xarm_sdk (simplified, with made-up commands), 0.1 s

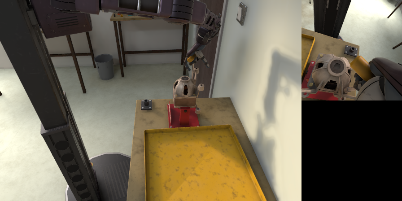R 532 -106 271, 15 -35 -92, -65 67 -36, 55, tips 11 -11 103, 18 35 55, 3 80 105, -7 30 52, -16 27 51. Base. Camera 53 -822 767, 26 74 -62, 93 -36 -4
arm.set_servo_cartesian([531.7, -106.1, 271.4, -158.7, -7.4, -138.7])
arm.set_gripper_position(584)
arm.move_thumb(11.4, -10.5, 103.0)
arm.move_index(18.0, 34.7, 54.9)
arm.move_middle(3.4, 80.3, 105.4)
arm.move_ring(-7.5, 29.6, 51.5)
arm.move_little(-16.3, 27.2, 50.5)
base.move(0.0, 0.0, 0.0)

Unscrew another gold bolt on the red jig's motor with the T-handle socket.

arm.set_servo_cartesian([544.9, -100.8, 272.7, -158.2, -7.4, -109.8])
arm.set_gripper_position(598)
arm.move_thumb(11.5, -10.3, 102.7)
arm.move_index(18.3, 37.1, 51.8)
arm.move_middle(4.1, 80.5, 105.4)
arm.move_ring(-7.4, 32.6, 49.4)
arm.move_little(-15.2, 27.3, 49.8)
base.move(0.0, 0.2, 0.0)
